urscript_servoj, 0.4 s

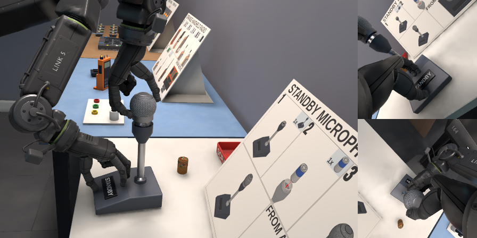R joints 137 3 -130 87 148 -74 -131, 474 -3 205, 50 2 -87, -86 -10 -50, 45, tips 12 10 105, 19 68 105, 6 68 105, -8 36 47, -18 35 42. L joints 116 -2 -130 129 45 -81 142, 413 -12 37, 27 4 -96, -96 3 -27, 44, tips 12 -11 105, 20 -67 106, 5 -67 105, -8 -34 55, -18 -33 50. Torso joints 621. Base. Camera 427 -625 448, 17 90 -40, 98 -15 8
servoj([2.3909, 0.0507, -2.2684, 1.5223, 2.5832, -1.2934, -2.2931]) # right
rq_move(111) # right
set_thumb([0.012, 0.010, 0.105]) # right
set_index([0.019, 0.068, 0.105]) # right
set_middle([0.006, 0.068, 0.105]) # right
set_ring([-0.008, 0.036, 0.047]) # right
set_little([-0.018, 0.035, 0.042]) # right
servoj([2.0205, -0.0326, -2.2741, 2.2549, 0.7818, -1.4224, 2.4784]) # left
rq_move(116) # left
set_thumb([0.012, -0.011, 0.105]) # left
set_index([0.020, -0.067, 0.106]) # left
set_middle([0.005, -0.067, 0.105]) # left
set_ring([-0.008, -0.034, 0.055]) # left
set_little([-0.018, -0.033, 0.050]) # left
set_torso([0.621])
set_base([0.000, 0.000, 0.0000])

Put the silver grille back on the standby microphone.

servoj([2.3586, 0.0666, -2.2423, 1.5279, 2.5411, -1.2943, -2.2662]) # right
rq_move(160) # right
set_thumb([0.013, 0.021, 0.104]) # right
set_index([0.019, 0.063, 0.105]) # right
set_middle([0.006, 0.064, 0.105]) # right
set_ring([-0.008, 0.036, 0.046]) # right
servoj([2.0115, -0.0316, -2.2805, 2.2441, 0.7828, -1.4081, 2.4708]) # left
rq_move(122) # left
set_thumb([0.013, -0.012, 0.105]) # left
set_index([0.020, -0.067, 0.105]) # left
set_middle([0.006, -0.068, 0.106]) # left
set_ring([-0.009, -0.034, 0.055]) # left
set_little([-0.018, -0.033, 0.049]) # left
set_base([0.000, 0.000, 0.0001])
